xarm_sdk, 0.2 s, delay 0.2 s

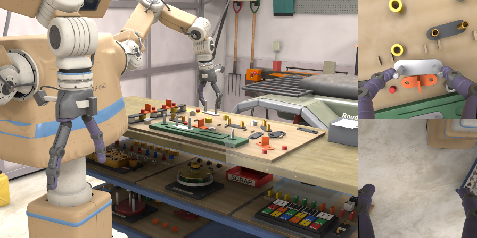R 309 -354 188, 0 0 -100, 0 100 0, 126, tips 0 -74 146, 0 74 147. L 190 670 104, 8 16 -98, 88 -47 0, 68, tips 0 44 146, 0 -41 147. Base. Camera 787 -984 469, -39 89 -24, 91 41 1
right.set_servo_cartesian([308.8, -354.4, 187.8, -179.9, -0.1, 180.0])
right.set_gripper_position(850)
right.move_thumb(0.0, -74.4, 146.1)
right.move_index(0.0, 73.6, 146.7)
left.set_servo_cartesian([189.7, 670.0, 104.3, -179.9, -10.7, 62.2])
left.set_gripper_position(457)
left.move_thumb(0.0, 43.8, 145.9)
left.move_index(0.0, -40.7, 146.5)
base.move(0.0, 0.0, 0.0)

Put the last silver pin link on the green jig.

right.set_servo_cartesian([308.8, -354.5, 187.7, -180.0, 0.0, 180.0])
left.set_servo_cartesian([224.7, 574.0, 100.4, -180.1, -9.8, 69.3])
left.set_gripper_position(358)
left.move_thumb(0.0, 33.6, 145.1)
left.move_index(0.0, -25.8, 144.6)
base.move(-0.1, 0.0, 0.0)
